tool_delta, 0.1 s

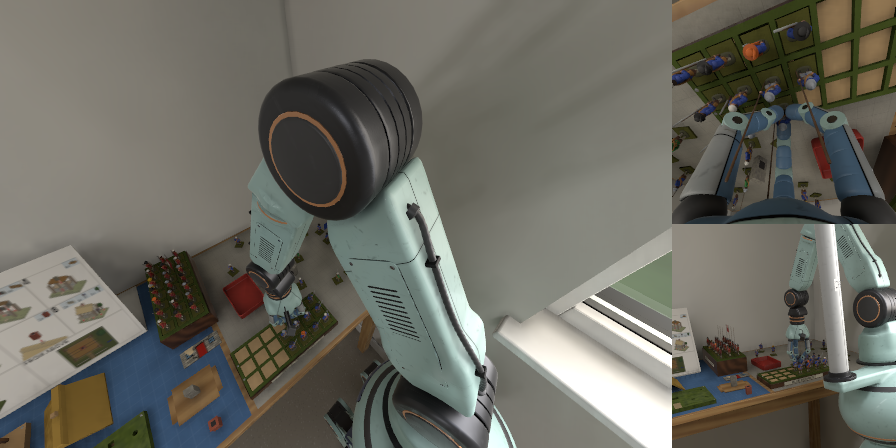R -137 643 263, -1 100 1, -99 -2 12, 6, tips 0 -9 146, 10 5 145, -11 6 146. Base. Head -41 46. Camera 698, 0 72 70, 100 0 0

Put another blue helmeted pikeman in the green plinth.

R500500501500500500502t500498500i502501500m498501500 B500500500
